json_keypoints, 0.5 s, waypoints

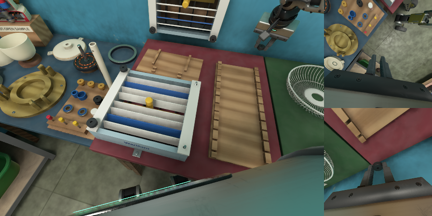R 531 -534 82, 24 -25 -94, 73 68 0, 26. L 340 349 277, 0 0 -100, -100 0 0, 13. Base. Head -13 57. Camera 108 -16 440, 52 -12 -84, -23 -97 0
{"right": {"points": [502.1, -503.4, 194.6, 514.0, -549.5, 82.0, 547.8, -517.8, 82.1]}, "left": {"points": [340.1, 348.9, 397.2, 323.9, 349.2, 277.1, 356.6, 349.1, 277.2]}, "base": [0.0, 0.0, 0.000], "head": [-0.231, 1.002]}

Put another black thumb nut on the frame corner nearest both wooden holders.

{"right": {"points": [462.9, -402.3, 233.0, 483.6, -439.0, 120.2, 498.2, -425.3, 120.2]}, "left": {"points": [340.9, 348.8, 397.2, 323.8, 349.3, 277.3, 356.5, 349.2, 277.1]}, "base": [0.0, -0.1, 0.000]}
